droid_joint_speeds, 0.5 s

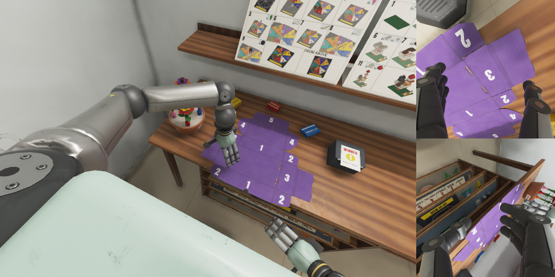R joints 48 71 -129 129 31 -14 9, 307 -148 821, 50 62 -61, -1 71 71, 49, tips 0 -34 145, 23 33 146, 0 33 146, -23 33 146. L joints 63 33 -77 92 -84 -24 19, 523 150 840, 7 -4 -100, 58 82 1, 126, tips 0 76 145, 23 -74 147, 0 -74 147, -23 -74 147. Torso joints 783. Base. Camera 120 31 1500, 52 26 -81, 44 -90 0

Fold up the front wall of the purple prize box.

[0.00, 0.00, 0.00, 0.00, 0.00, 0.00, 0.00, 0.60, 0.000, 0.000, 0.000, 0.000, 0.000, 0.000, 0.000, 0.000, 0.000, 0.000, 0.000, 0.000, 0.31, -0.57, -0.36, -0.67, 0.08, 0.31, 0.98, 0.00, 0.000, 0.000, 0.000, 0.000, 0.000, 0.000, 0.000, 0.000, 0.000, 0.000, 0.000, 0.000, 0.001, 0.000, 0.000, 0.000]
